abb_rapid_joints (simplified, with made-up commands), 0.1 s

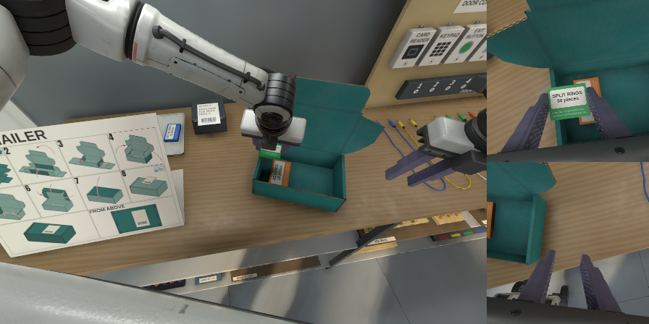R joints 84 67 -83 111 86 -79 50, 466 -295 162, 19 12 -98, -9 -99 -14, 40. L joints 107 7 -122 93 79 -56 87, 540 5 121, 42 -3 -91, -8 -100 0, 59. Torso joints 392. Base. Head 10 52. Camera 144 13 554, 61 11 -79, 17 -98 0
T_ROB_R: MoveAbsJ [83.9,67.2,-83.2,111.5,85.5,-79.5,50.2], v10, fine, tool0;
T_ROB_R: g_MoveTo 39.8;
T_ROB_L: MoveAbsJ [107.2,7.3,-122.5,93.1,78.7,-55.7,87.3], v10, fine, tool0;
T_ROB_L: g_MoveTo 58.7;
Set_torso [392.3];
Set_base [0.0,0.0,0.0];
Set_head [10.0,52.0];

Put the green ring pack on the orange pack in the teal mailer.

T_ROB_R: MoveAbsJ [83.9,67.2,-83.2,111.4,85.5,-79.4,50.1], v10, fine, tool0;
T_ROB_L: MoveAbsJ [105.7,2.9,-123.2,91.4,74.5,-55.2,92.8], v200, fine, tool0;
T_ROB_L: g_MoveTo 48.9;
Set_base [-0.2,0.0,0.0];
Set_head [9.8,51.9];
